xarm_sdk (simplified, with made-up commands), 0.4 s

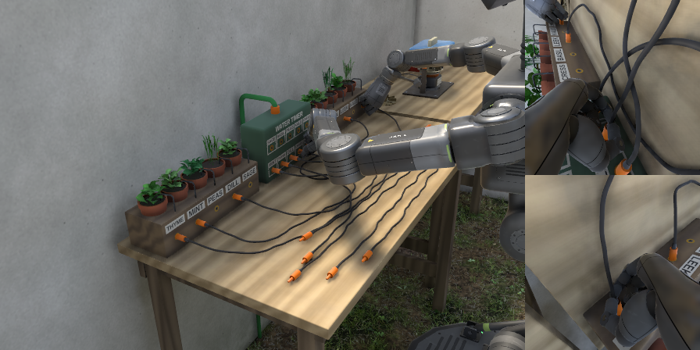R 647 -526 831, 66 -34 -67, -7 86 -50, 0, tips 19 37 104, 19 53 106, 7 44 65, -9 40 58, -21 40 53. L 647 -54 827, 66 5 -75, 4 100 9, 0, tips 19 -37 104, 19 -54 106, 7 -44 65, -10 -41 58, -21 -40 52. Base. Camera -142 1270 1524, 53 -73 -44, -82 -56 -6
right.set_servo_cartesian([646.6, -525.5, 830.9, -143.1, 33.2, -153.2])
right.set_gripper_position(0)
right.move_thumb(19.5, 37.1, 103.9)
right.move_index(19.2, 53.4, 106.2)
right.move_middle(6.5, 43.8, 65.2)
right.move_ring(-9.4, 40.1, 58.1)
right.move_little(-21.2, 40.2, 52.8)
left.set_servo_cartesian([646.7, -54.5, 826.8, 172.9, 41.2, 173.3])
left.set_gripper_position(0)
left.move_thumb(19.4, -36.8, 104.1)
left.move_index(19.4, -53.5, 106.1)
left.move_middle(6.7, -44.1, 64.7)
left.move_ring(-9.8, -40.9, 57.6)
left.move_little(-21.5, -40.3, 52.4)
base.move(0.0, 0.0, 0.0)

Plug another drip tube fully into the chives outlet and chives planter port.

right.set_servo_cartesian([653.2, -522.3, 835.7, -142.7, 34.0, -153.0])
right.move_thumb(18.5, 42.1, 102.9)
right.move_index(20.4, 49.4, 104.2)
right.move_middle(6.5, 44.1, 65.4)
right.move_ring(-9.6, 40.9, 58.2)
right.move_little(-21.5, 41.0, 52.7)
left.set_servo_cartesian([653.9, -50.1, 828.9, 172.8, 41.8, 173.7])
left.move_thumb(18.3, -41.8, 103.1)
left.move_index(19.4, -48.6, 104.2)
left.move_middle(6.7, -43.9, 64.8)
left.move_ring(-9.9, -41.2, 57.0)
left.move_little(-21.1, -40.6, 52.2)
base.move(0.4, 0.0, 0.0)
